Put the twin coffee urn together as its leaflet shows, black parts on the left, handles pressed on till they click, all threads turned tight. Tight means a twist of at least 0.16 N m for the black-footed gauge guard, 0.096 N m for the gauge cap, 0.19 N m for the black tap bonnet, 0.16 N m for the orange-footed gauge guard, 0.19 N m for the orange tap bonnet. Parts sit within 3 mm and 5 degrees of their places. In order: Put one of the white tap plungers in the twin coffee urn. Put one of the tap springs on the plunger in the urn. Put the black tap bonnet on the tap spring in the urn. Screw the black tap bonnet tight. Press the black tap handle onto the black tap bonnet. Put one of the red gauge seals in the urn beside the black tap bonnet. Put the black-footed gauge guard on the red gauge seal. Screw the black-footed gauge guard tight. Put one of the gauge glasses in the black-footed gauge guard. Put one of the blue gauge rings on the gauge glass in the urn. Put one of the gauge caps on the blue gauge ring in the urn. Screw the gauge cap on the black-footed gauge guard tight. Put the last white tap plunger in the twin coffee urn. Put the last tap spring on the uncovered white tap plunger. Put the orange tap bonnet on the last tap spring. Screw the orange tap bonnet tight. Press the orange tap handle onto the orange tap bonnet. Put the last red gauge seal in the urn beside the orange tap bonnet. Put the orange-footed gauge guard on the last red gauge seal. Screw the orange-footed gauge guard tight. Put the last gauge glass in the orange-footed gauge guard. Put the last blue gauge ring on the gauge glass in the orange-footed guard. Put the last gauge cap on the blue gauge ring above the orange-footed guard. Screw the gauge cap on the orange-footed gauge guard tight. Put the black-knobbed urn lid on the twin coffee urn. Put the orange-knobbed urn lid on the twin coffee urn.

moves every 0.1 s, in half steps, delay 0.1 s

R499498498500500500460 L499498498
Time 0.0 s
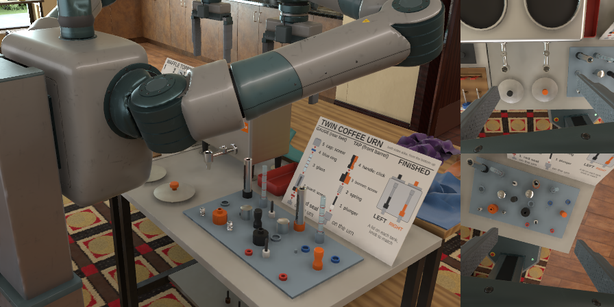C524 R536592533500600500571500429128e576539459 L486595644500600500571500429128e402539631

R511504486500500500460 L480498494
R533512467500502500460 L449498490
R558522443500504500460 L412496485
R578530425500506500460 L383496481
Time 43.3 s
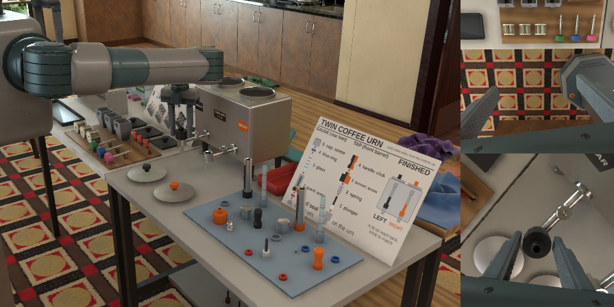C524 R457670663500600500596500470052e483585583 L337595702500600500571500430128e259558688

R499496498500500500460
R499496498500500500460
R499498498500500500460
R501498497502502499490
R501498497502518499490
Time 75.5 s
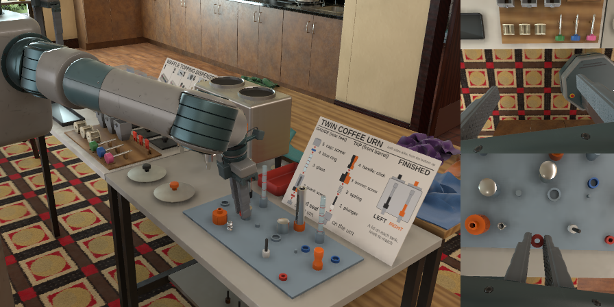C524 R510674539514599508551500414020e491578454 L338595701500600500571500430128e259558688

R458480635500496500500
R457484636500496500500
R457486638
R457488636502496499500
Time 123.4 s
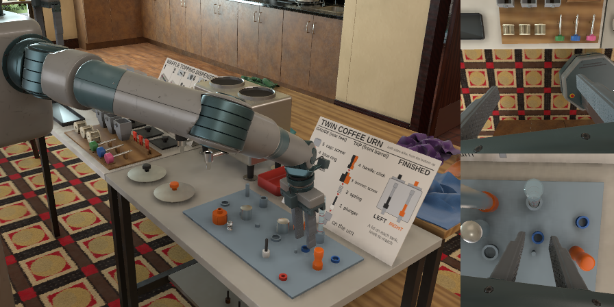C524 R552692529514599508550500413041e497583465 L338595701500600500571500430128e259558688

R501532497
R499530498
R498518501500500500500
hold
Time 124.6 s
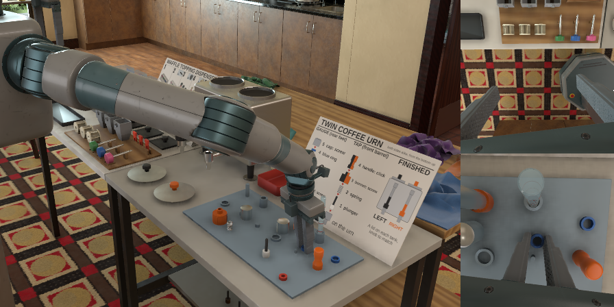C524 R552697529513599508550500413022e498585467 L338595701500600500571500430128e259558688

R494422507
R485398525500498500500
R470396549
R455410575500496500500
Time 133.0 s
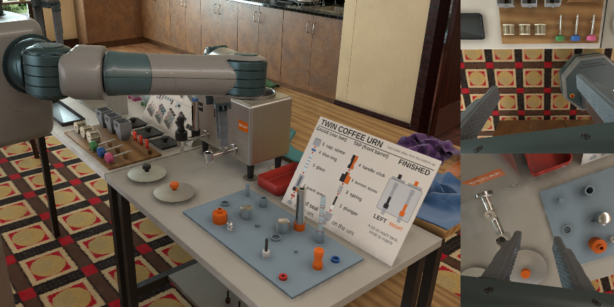C524 R497658608505600501515500401053e509579524 L337595702500600500571500430128e259558688

R548570384500522504500e500524394
R548570384500522504500
R546570384500522504500
R547570386499522503500
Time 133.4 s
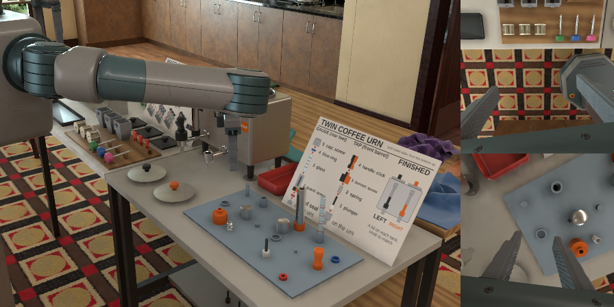C524 R504668591503600501503501400053e509582510 L338595702500600500571500430128e259558688

R544570390499520503500
R538570406499520503500
R530564425500518504500
R518546452501514502500
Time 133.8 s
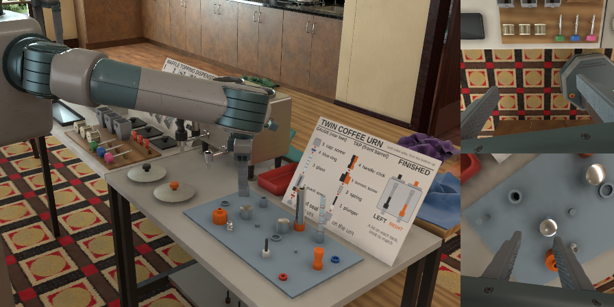C524 R512680574500600500491500400053e507586494 L338595701500600500571500430128e259558688

hold
hold
hold
R499498498
hold
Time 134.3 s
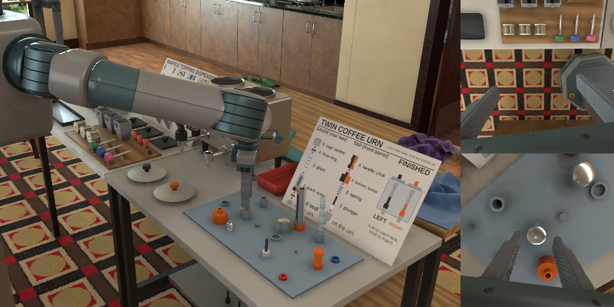C524 R513685570500600500486500401053e506588490 L338595702500600500571500430128e259558688

R500510500
R500530500
R500546500
R500550500
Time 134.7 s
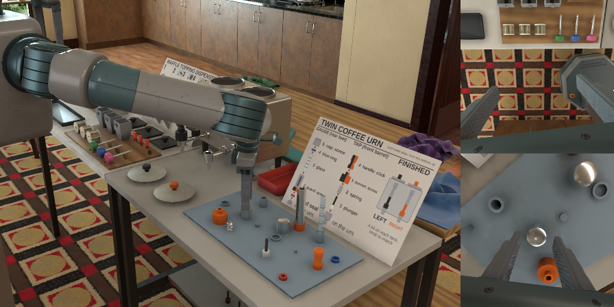C524 R513689570500600500486500401053e506590491 L338595702500600500571500430128e259558688

R500544500
R500536500
R499526498
hold
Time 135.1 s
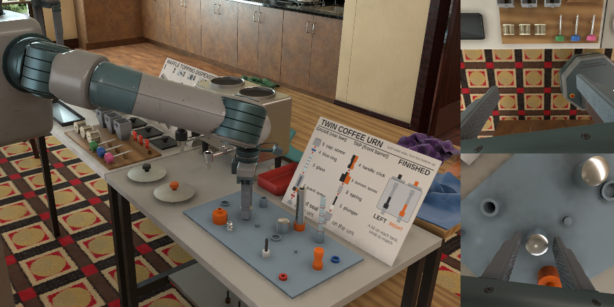C524 R514695570500600500486500401053e505593493 L338595702500600500571500430128e259558688

hold
hold
hold
R499498498500500500460
R499498498500500500460
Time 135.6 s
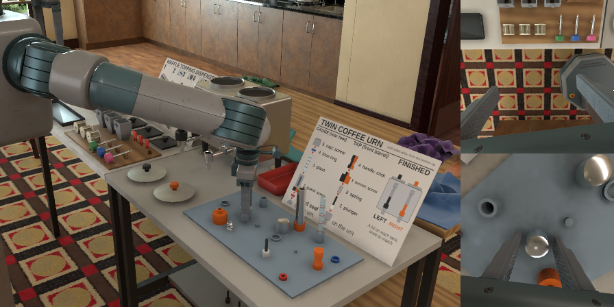C524 R514696570500600500486500401053e505594493 L338595702500600500571500430128e259558688

R499498498500500500460
R499498498500500500490
R499482498500500500490
R499454498500498500490e504474494
R494430511500492500500
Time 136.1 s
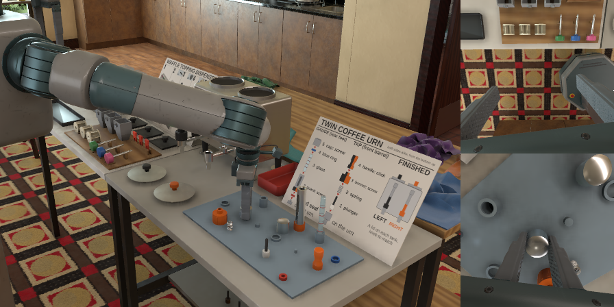C524 R513696570500600500486500401034e505593493 L338595702500600500571500430128e259558688

R485418531500478500500
R474416554498468501500
R465418577500466500500
R457420594500470500500
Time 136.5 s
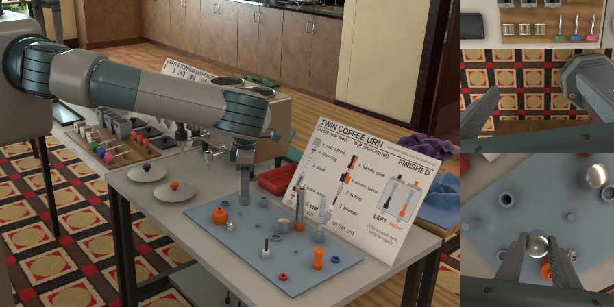C524 R512684575500600500496500400034e507588494 L338595701500600500571500430128e259558688

R455424604500474500500
R452426607500474500500
R452428607500474500500e508470609
R450430608500472500500e502472611
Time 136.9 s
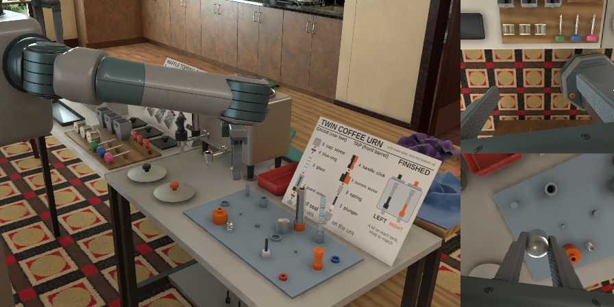C524 R505671591500600500513500401034e509585508 L338595702500600500571500430128e259558688

R451430606500470500500e498470611
R450430608500468500500e492472609
R452430607502468499500e488470609
R452430607500468500500
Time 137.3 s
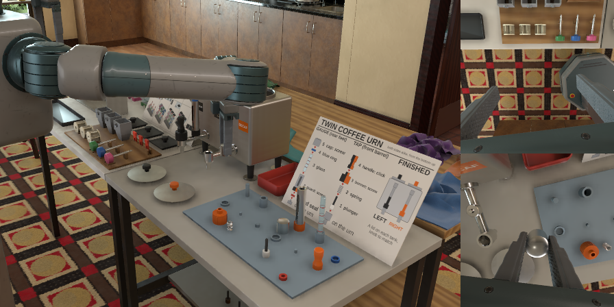C524 R496658612500600500532500405034e508578531 L338595702500600500571500430128e259558688

R453428609502468499500
R450430608500468500500
R452430607502468499500
R451430606502468499500
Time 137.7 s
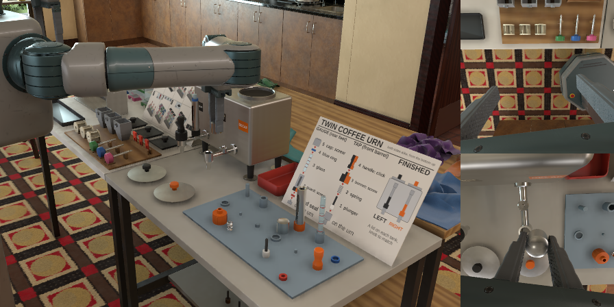C524 R488647631500600500549500413034e504573550 L337595702500600500571500430128e259558688

R452428607502468499500
R452430607500470500500
R452432607502472499500
R450436608502474499500
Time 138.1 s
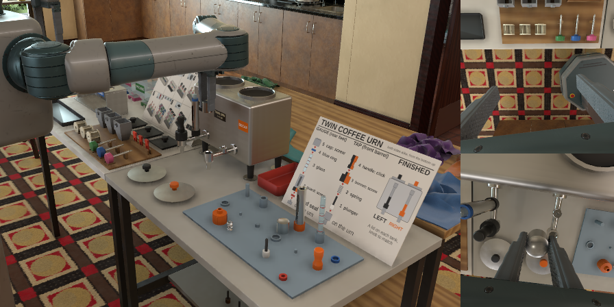C524 R481636647500600500563500422034e498568563 L337595702500600500571500430128e259558688

R451442610502472499500
R454458602502466499500
R461486584502460499500
R475504555502466499500
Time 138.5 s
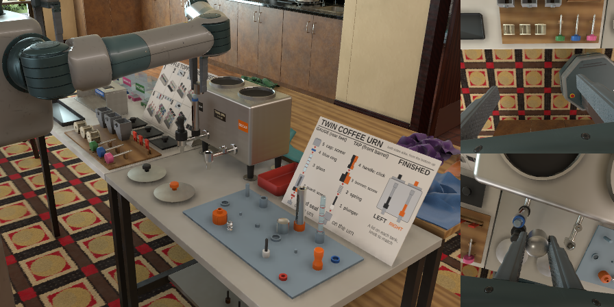C524 R473627665500600499575500434034e486563581 L337595702500600500571500430128e259558688

R488508527502478499500
hold
hold
hold
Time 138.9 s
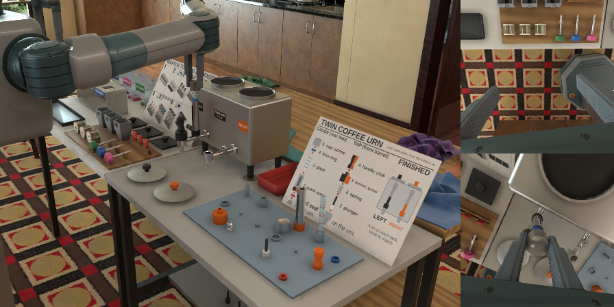C524 R469628673500600500584500446034e480564588 L338595702500600500571500430128e259558688

hold
R499506498
R499516498
R499524498
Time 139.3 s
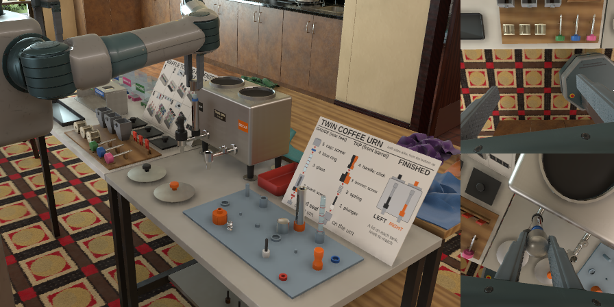C524 R469628673500600500584500446034e480565588 L337595702500600500571500430128e259558688

R501526497
R500532496
R500536496
R500534496
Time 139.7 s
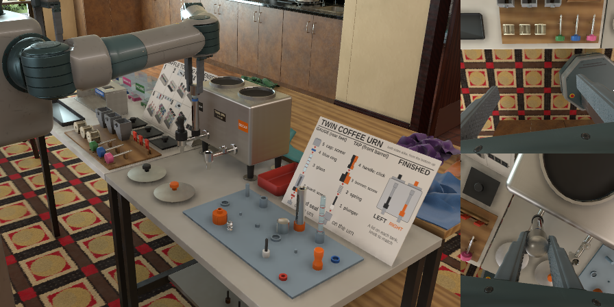C524 R469633673500600500584500446034e480567588 L337595702500600500571500430128e259558688

R498526496
hold
hold
R499500498
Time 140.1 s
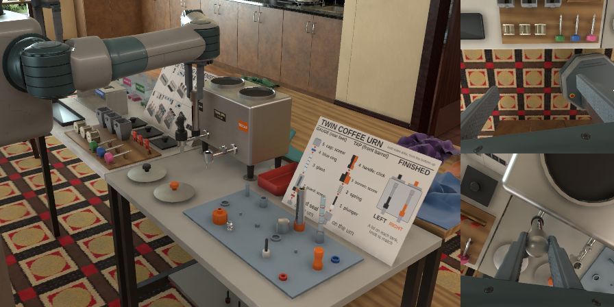C524 R469638673500600500584500446034e480570588 L338595702500600500571500430128e259558688

hold
hold
R501500497500548500500
R501500497500596500500
R501500497500630500500
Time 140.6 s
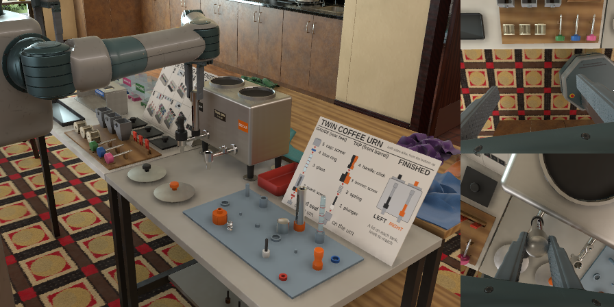C524 R469638673500600500581500441034e480570588 L337595702500600500571500430128e259558688

R501500497500642500500
R501500497500648500500
R501500497500650500500
R501500497500650500500e495496504
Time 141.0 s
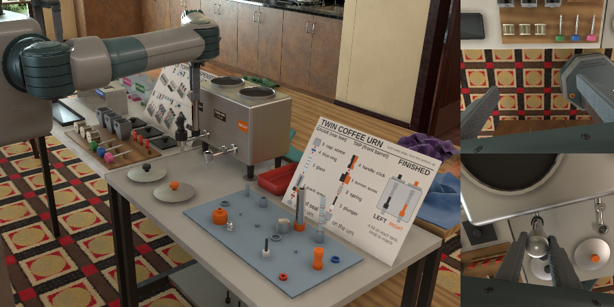C524 R469638673500600500517500401034e480570588 L337595702500600500571500430128e259558688

R501500497500648500500
R500500496500648500500
R500500496500648500500
R500500496500650500500
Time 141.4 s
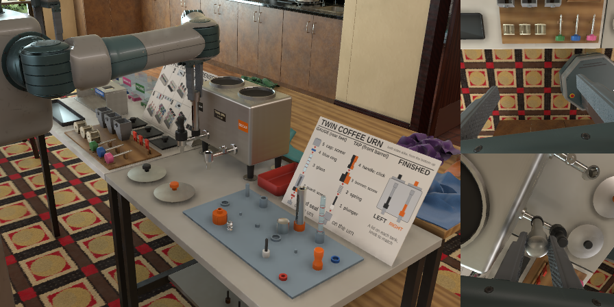C524 R469638673500600500437500423034e480569588 L337595702500600500571500430128e259557688

R500500496501648502500
R500500496501648502500
R498500496500648500500
R498500496500648500500
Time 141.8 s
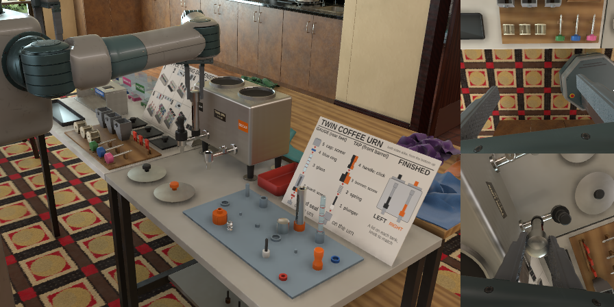C524 R469638673500600500400500498034e481568588 L337595702500600500571500430128e259557688

R498500496501648502500
R498500496501648502500
R498500496501648502500e495492504
R498500496501648502500
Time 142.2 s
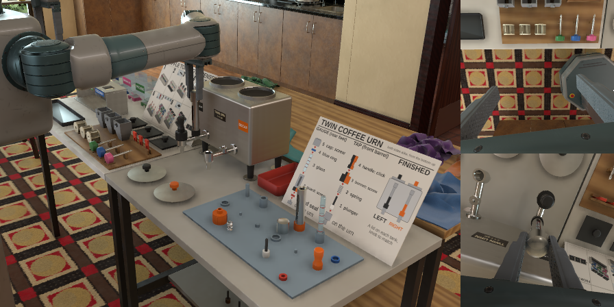C524 R469638673500600500433500574034e481568588 L337595702500600500571500430128e259557688

R499500498501648502500
R499500498501648502500
R499500498501648502500
R499500498501642502500
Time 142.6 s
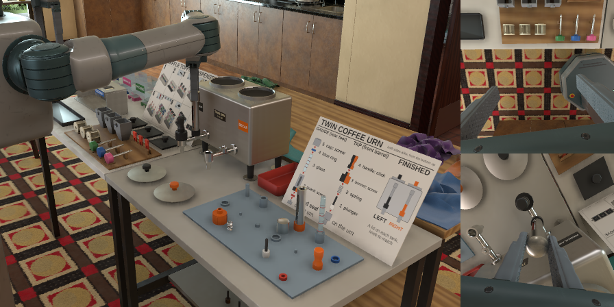C524 R469638673500600500523500597034e480566588 L337595702500600500571500430128e260558688

R499500498500604500500
R499500498500554500510
R498500496500480500500
R500498496501418502500
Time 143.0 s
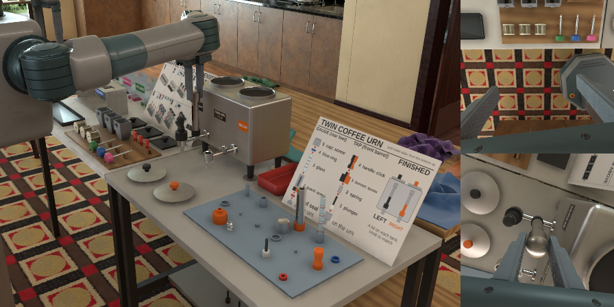C524 R469638673500600500569500572044e480566588 L337595702500600500571500430128e260558688

R500496496503376501500
R500496496502360499500
R500498496502354499500
R501498497500352500500
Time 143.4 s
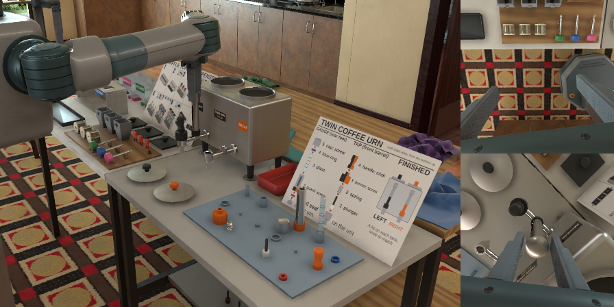C524 R469638673499600500519500598044e480566588 L337595702500600500571500430128e259558688

R499500498500352500500
R499498498502352499500
R500498496502352499500
R500498496502352499500
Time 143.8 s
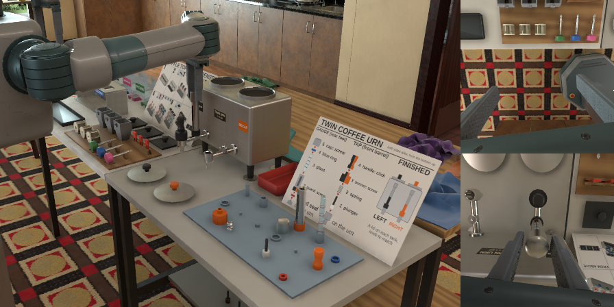C524 R469638673499600500439500579044e480568588 L337595702500600500571500430128e259558688

R500498496500352500500
R501498497500354500500
R499498498500354500500
R499498498502352499500
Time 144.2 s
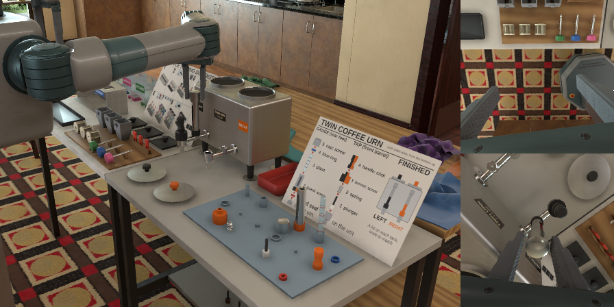C524 R469638673500600500400500505044e480568588 L337595702500600500571500430128e259558688

R498498496502352499500
R500498496502352499500
R500498496500352500500
R501498497500352500500
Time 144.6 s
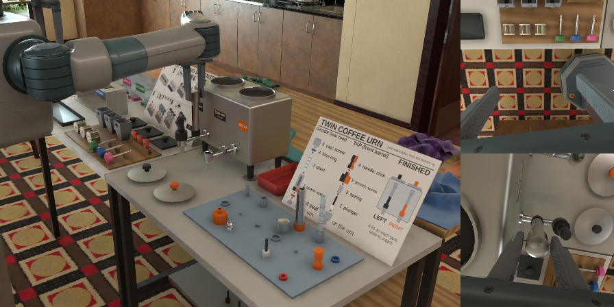C524 R469638673500600500430500428044e481569588 L337595702500600500571500430128e259558688

R501498497500352500500
R501498497500354500500
R500498496500354500500
R498498496502352499500
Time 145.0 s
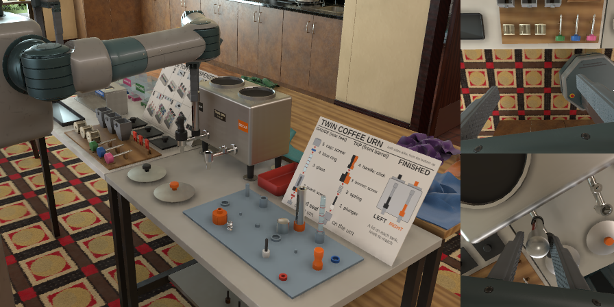C524 R469638673500600500509500400044e481570588 L337595702500600500571500430128e259558688

R498498496502354499500
R498498496502390499500
R500498496500438500500
hold
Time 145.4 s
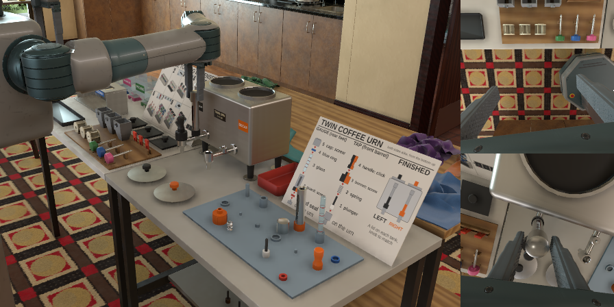C524 R469638673500600501578501437044e481570587 L337595702500600500571500430128e259558688

hold
hold
hold
R499498498500500500460
